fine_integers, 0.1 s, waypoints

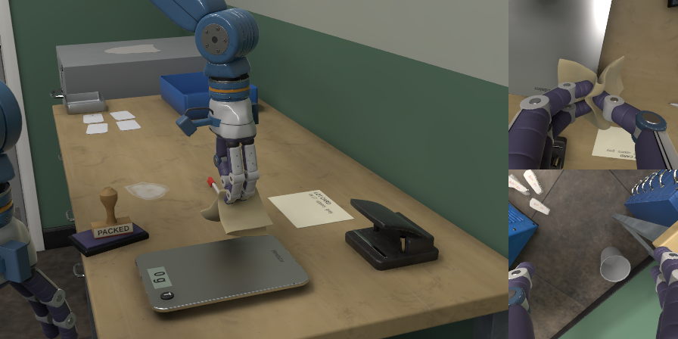R 659 -225 92, 0 0 -100, 0 100 0, 126, tips 0 -75 146, 12 74 147, -12 74 147. L 652 238 98, -1 1 -100, -79 61 1, 0, tips 0 8 145, 12 -8 145, -12 -8 145. Camera 1105 -581 460, -43 84 -33, 89 45 -3
65913,-22525,9171,0,-31383,6,12610,0,-7487,14559,1151,7361,14675,-1152,7361,14675,65194,23795,9780,13891,-28175,-221,0,0,805,14474,1151,-794,14532,-1151,-765,14476

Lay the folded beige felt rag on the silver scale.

66002,-22505,9164,0,-31396,0,12610,0,-7487,14560,1151,7360,14675,-1152,7360,14675,67489,17084,9780,12586,-28740,-121,0,0,-691,13708,1151,219,14054,-1152,231,14076
